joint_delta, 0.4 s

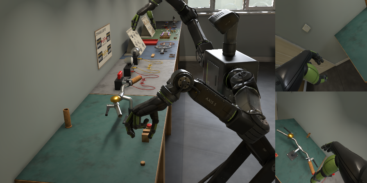R joints -13 133 57 87 117 -90 33, 405 -279 517, 0 0 -100, 100 0 0, 96, tips 15 -12 123, 21 106 124, 4 106 125, -13 107 122, -28 104 102. L joints 67 70 -30 89 68 -81 -2, 527 491 293, 17 17 -97, -98 13 -15, 42, tips 15 -18 125, 23 -75 125, 6 -75 125, -10 -40 66, -22 -39 59. Torso joints 429. Base. Camera 612 1278 765, -9 -92 -37, -99 11 -4

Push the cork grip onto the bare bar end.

Lt501500500i500500500m500500501r500499499l500500500 B510538389
